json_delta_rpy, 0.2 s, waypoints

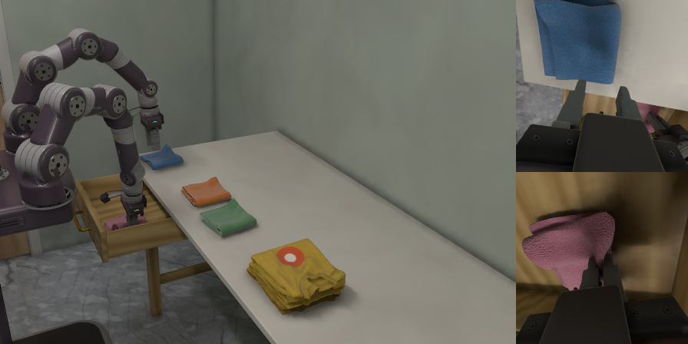R 338 45 692, 0 25 -97, 2 -97 -25, 10. L 500 264 880, 6 1 -100, 2 -100 -1, 45. Base. Camera -76 -1563 1648, 45 79 -42, 88 -48 3

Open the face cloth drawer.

{"right": {"position": {"x": 0.5, "y": -0.1, "z": 1.0}, "rotation": {"roll": -0.1, "pitch": 0.0, "yaw": 0.0}, "grip": 0.06}, "left": {"position": {"x": -0.2, "y": -0.7, "z": 0.3}}, "base": {"forward": 0.9, "left": 0.1, "turn_left": 0.0}}
